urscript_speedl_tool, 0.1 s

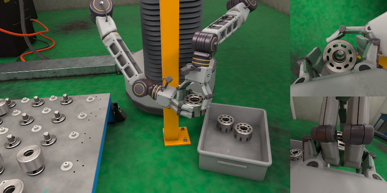R 156 551 797, 87 13 -47, -48 0 -88, 87. L 147 532 786, -20 94 -27, -76 3 65, 97. Camera 901, -4 53 85, 100 7 0

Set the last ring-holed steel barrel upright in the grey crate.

speedl(in_tool([0.000, 0.000, 0.000, 0.00, 0.00, 0.00]), a=5) # right
rq_move(79) # right
speedl(in_tool([-0.006, 0.000, -0.001, -0.01, -0.04, 0.00]), a=5) # left
rq_move(125) # left
